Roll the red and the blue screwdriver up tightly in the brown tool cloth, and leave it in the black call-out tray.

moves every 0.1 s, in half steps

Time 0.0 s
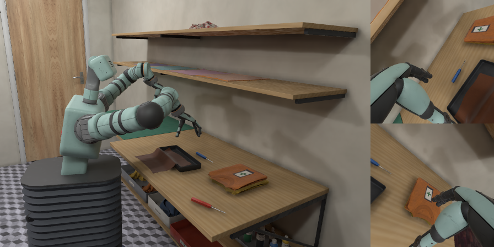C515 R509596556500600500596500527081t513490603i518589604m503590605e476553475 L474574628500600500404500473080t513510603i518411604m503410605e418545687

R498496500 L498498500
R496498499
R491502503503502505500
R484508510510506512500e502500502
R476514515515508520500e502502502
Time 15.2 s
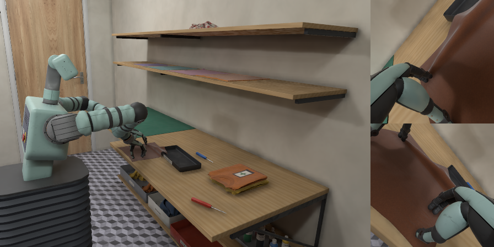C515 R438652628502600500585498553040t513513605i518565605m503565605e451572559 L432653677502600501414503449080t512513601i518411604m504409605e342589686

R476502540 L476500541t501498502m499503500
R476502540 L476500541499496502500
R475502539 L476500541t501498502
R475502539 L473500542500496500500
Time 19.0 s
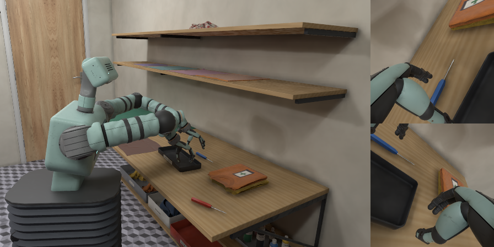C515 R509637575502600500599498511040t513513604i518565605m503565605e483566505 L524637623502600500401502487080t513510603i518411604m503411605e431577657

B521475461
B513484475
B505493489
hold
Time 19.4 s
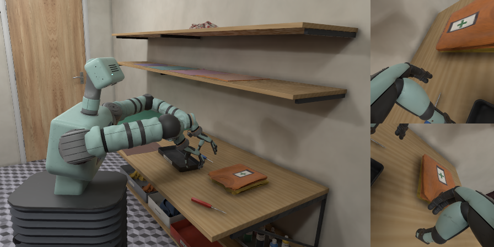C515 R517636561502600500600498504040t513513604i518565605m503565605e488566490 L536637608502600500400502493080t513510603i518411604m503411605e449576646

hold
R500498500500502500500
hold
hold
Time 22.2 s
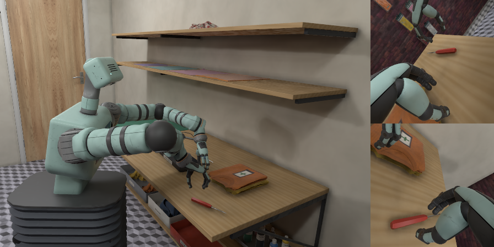C515 R520634506502600500600498504040t513513604i518565605m503565605e488559438 L527634553501600499468501595044t513489605i518433606m503432606e469586630

R500498442 L490496445502536500500
R500496442 L490496445500536500500
R500498440 L488498445500536500500
R502496442 L488498445500538500500
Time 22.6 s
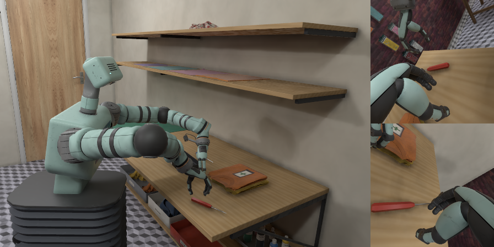C515 R520634493502600500600498504040t513513604i518565605m503565605e482559427 L525634541501600500496500600044t513489605i518433606m503432606e476588620

R502496442 L490498445500538500500
R500498442 L490498445500536500500
R500498444 L488500447500536500500
R500496444 L488502447500536500500
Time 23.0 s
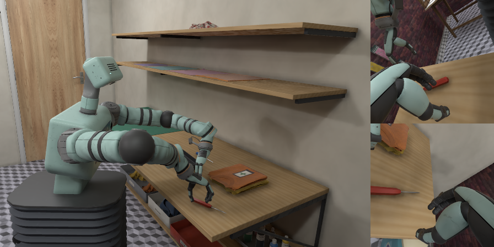C515 R521634480502600500600498504040t513513604i518565605m503565605e475559416 L523634529500600499524501597044t513489605i518433606m503432606e482591607

R500496442 L488504447500536500500
R500496444 L488508447502536500500
R501498454 L491508449502538500500
R499498462 L491508451500536498500
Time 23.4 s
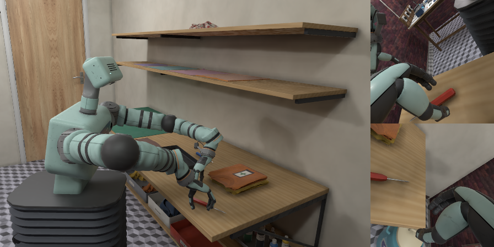C515 R522634468502600500600498504040t513513604i518565605m503565605e466560407 L521637517500600500551500586044t513489605i518433606m503432606e486592591

R500496468 L491508460500528498500
R500496474 L492504472500520500500
R499496486 L495500486500510500500
hold
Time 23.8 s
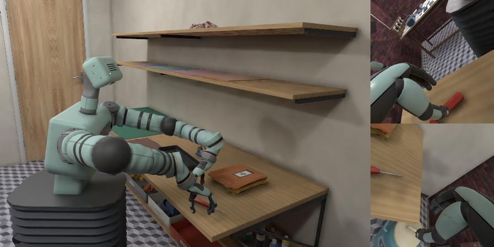C515 R522634463502600500600498504040t513513604i518565605m503565605e462560404 L520638511500600500561500579044t513489605i518433606m503432606e487592580

hold
hold
L496498502
hold
R498496504
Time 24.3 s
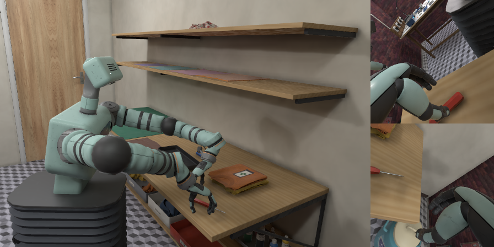C515 R522634463502600500600498504040t513513604i518565605m503565605e462560404 L520638511500600500561500579044t513489605i518433606m503432606e487593580

hold
hold
hold
L498510502t500495500i500505500m500506500
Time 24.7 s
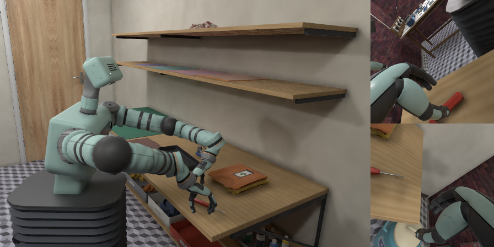C515 R522634464502600500600498504040t513513604i518565605m503565605e462560404 L520638511500600500561500579044t513489605i518433606m503432606e487593580

L498524500e500510494
Re507498508 L496536500t500495500i500505500
L498542500500498500500m500502499
L498536500t500491499i500507499m500504499
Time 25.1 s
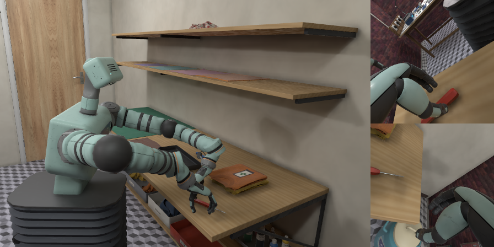C515 R522634464502600500600498504040t513513604i518565605m503565605e463559404 L520646511499600500561500579033t513484605i518438606m503438606e486596579

R496498502500502500500 L496528502t500499500i500502500m500501500
L496524502i500499500
L498522502i500497500m500498500
L498512502m500499500
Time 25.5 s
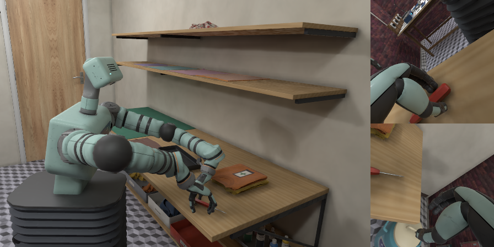C515 R522634464502600500600498503040t513513604i518565605m503565605e463559404 L520653511500600500561500580030t513482605i518439605m503439605e485600578

hold
hold
L496498502t500494500i500505500m500505500
Lt500489500i500511500m500511500
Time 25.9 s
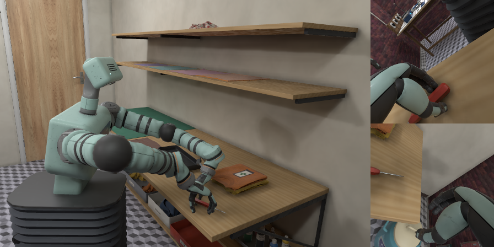C515 R522634464502600500600498503040t513513604i518565605m503565605e463559404 L520653511500600500561500580027t513481605i518441605m503441605e485600578

L498496502t500495499i500502500m500501500
L498494502t501487497i500507498m500503499
L496494502t502481493i500511496m500506497
Lt502481494
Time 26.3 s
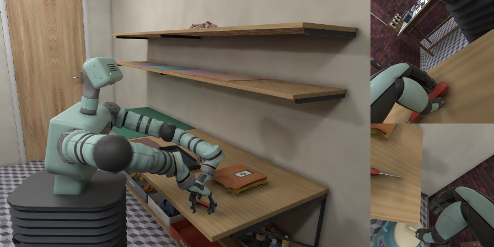C515 R522634464502600500600498503040t513513604i518565605m503565605e463559404 L520652511500600500561500580014t513472603i518446605m503446605e485600578

Lt501484495i499512497
hold
hold
hold
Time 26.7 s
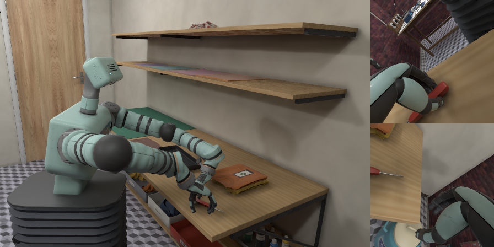C515 R522634464502600500600498503040t513513604i518565605m503565605e463559404 L520652511500600500561500580013t513472604i517447605m503446605e485600578

hold
hold
hold
L498496504
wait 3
L496478502
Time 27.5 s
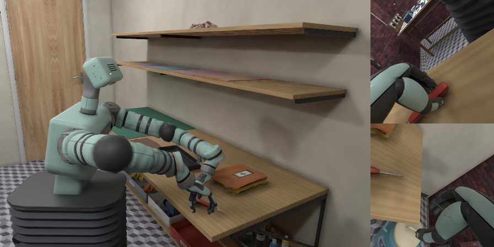C515 R522634464502600500600498503040t513513604i518565605m503565605e463559404 L520652511500600500561500580013t513472604i517447605m503446605e485599578

L496460502
L496448504498494498500
L494446506498488498500
L493462511500478500500
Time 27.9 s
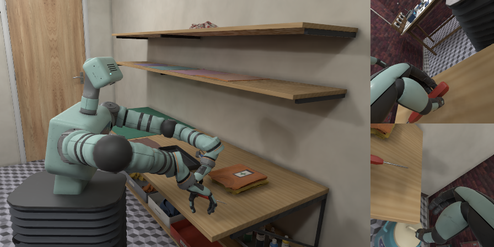C515 R522634464502600500600498503040t513513604i518565605m503565605e463559404 L520643512501600500557500582013t513472604i517447605m503446605e486595583

L493482513500468502500
L493490515500464502500
L493492515500464500500e495492544
L493492513498464500500e495490542
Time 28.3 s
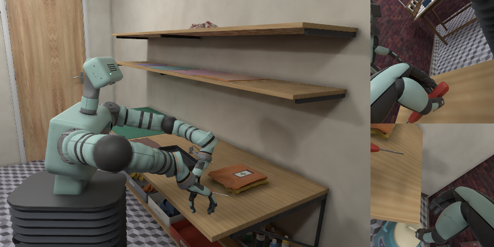C515 R522634464502600500600498503040t513513604i518565605m503565605e463559404 L519640514500600500534500594013t513472604i517447605m503446605e485593593

L491492513498464500500
L491494515500466500500
L493494515500466500500
L493492513500464500500
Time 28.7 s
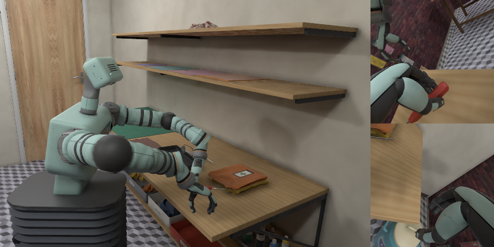C515 R522634464502600500600498503040t513513604i518565605m503565605e463559404 L518639517500600500507500600013t513472604i517447605m503446605e484591602

L493492513500464500500
L493492515500466500500
L493492515500464500500
L491492513500464500500
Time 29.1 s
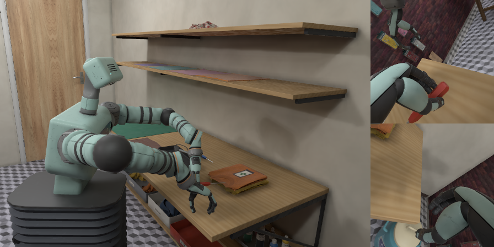C515 R522634464502600500600498503040t513513604i518565605m503565605e463559404 L517638520500600500479500598013t513472604i517447605m503446605e482587608

L491492513498466500500
L493492513498464500500
L493492513500464500500
L491492513500464500500
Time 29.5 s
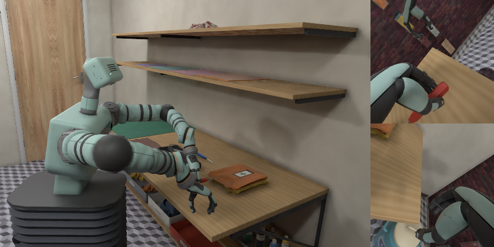C515 R522634464502600500600498503040t513513604i518565605m503565605e463559404 L515637522500600500454500589013t513472604i517447605m503446605e481583612

L491494513500464500500
L493494513500464500500
L493492515500464500500
L493492513500464500500
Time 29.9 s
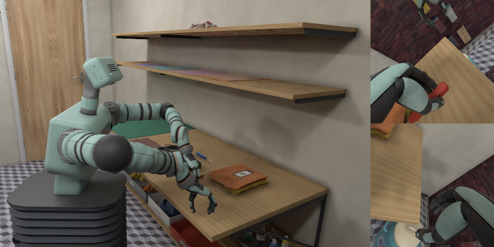C515 R522634464502600500600498503040t513513604i518565605m503565605e463559404 L514636525500600500431500572013t513472604i517447605m503446605e480581614

L493492513500464500500e504486494
L493492513500464500500
L493492513500464500500
L491492513500464500500
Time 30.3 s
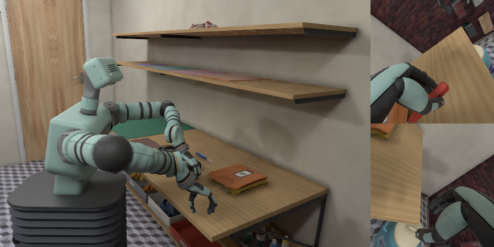C515 R522634464502600500600498503040t513513604i518565605m503565605e463559404 L513635528501600500414501551013t513472604i517447605m503446605e481578613

L491492513500464500500
L493492513500464502500
L493492513500464502500
L493492513500464500500
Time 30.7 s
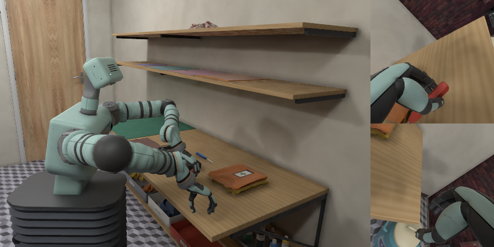C515 R522634464502600500600498503040t513513604i518565605m503565605e463559404 L512634530500600500403500525013t513472604i517447605m503446605e482576610

L493494511502468500500
L494494506502480500500t501485495i500512496m501505499
L496496504
hold
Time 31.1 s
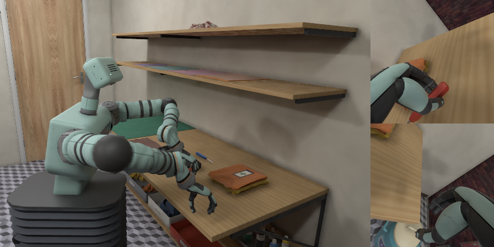C515 R522634464502600500600498503040t513513604i518565605m503565605e463559404 L511633532500600500400500509013t513472604i518447605m504446605e483574607

hold
hold
B498505507
B495513518
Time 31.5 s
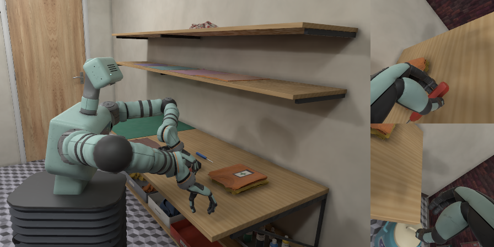C515 R522634465502600500600498504040t513513604i518565605m503565605e463559405 L511634533500600501400500509013t513473604i518447605m504446605e482574609

B491522531
B488530542
L494496508498500498500 B485538553
L496496504 B482544561
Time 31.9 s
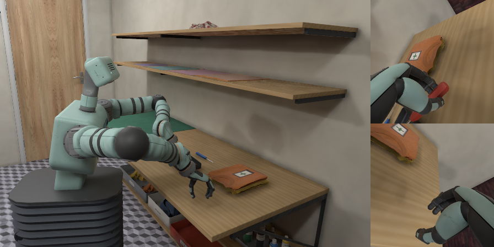C515 R522634494502600500599498516040t513513604i518565605m503565605e471559428 L502634560500600500400500496013t513473604i518447605m504446605e464574632

B479548568
B477550572
B477552574
B477552574
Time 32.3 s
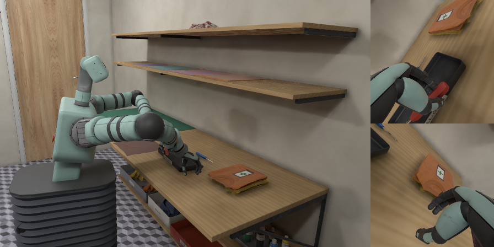C515 R512634544502600501593498537040t513513604i518565605m503565605e477559467 L479634604500600500403500475013t513473604i518447605m504446605e426574665

B478550572
B480546567
B482542560
B485536550
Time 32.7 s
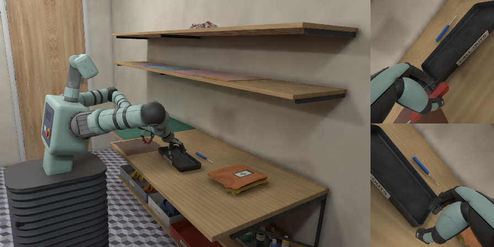C515 R493633589502600501583498555040t513513604i518565605m503565605e475559506 L448634641501600500410501455013t513473604i518447605m504446605e384574689

B488528540
B492520529
B496511516
Lt503484495m500506498
